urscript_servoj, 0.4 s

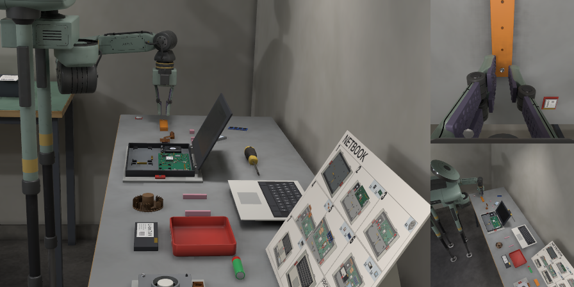R joints -107 93 78 127 -100 -98 68, 499 257 53, 0 0 -100, -100 -1 0, 15. Torso joints 598. Base. Camera 465 -2031 592, 9 96 -28, 100 -9 4
servoj([-1.8645, 1.6304, 1.3595, 2.2150, -1.7519, -1.7051, 1.1948])
rq_move(223)
set_torso([0.598])
set_base([0.000, 0.000, 0.0000])

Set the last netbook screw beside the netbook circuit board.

servoj([-1.8683, 1.6221, 1.3801, 2.2262, -1.7287, -1.6894, 1.1912])
